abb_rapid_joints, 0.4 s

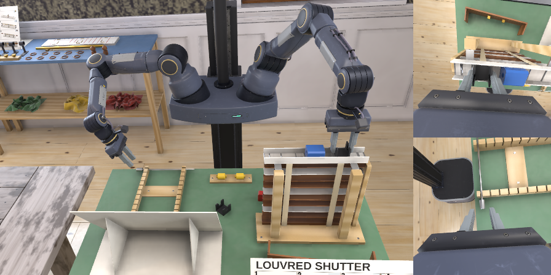R joints 97 76 72 103 109 -69 -91, 314 -384 65, 0 47 -88, 100 0 0, 34. L joints 7 43 -7 54 -15 80 -11, 591 369 339, 0 0 -100, 0 -100 0, 39. Torso joints 585. Base. Camera 1456 75 1019, -80 -9 -59, -7 100 -7
T_ROB_R: MoveAbsJ [96.9,75.5,71.5,103.2,109.1,-69.0,-91.3], vmax, fine, tool0;
T_ROB_R: g_MoveTo 34.1;
T_ROB_L: MoveAbsJ [7.5,42.8,-7.3,53.5,-14.7,79.8,-10.5], vmax, fine, tool0;
T_ROB_L: g_MoveTo 39.3;
Set_torso [584.5];
Set_base [0.0,0.0,0.0];

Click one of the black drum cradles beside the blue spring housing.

T_ROB_L: MoveAbsJ [7.7,43.1,-7.3,54.6,-14.7,78.3,-10.4], vmax, fine, tool0;
T_ROB_L: g_MoveTo 1.0;
Set_base [0.0,-0.2,0.0];
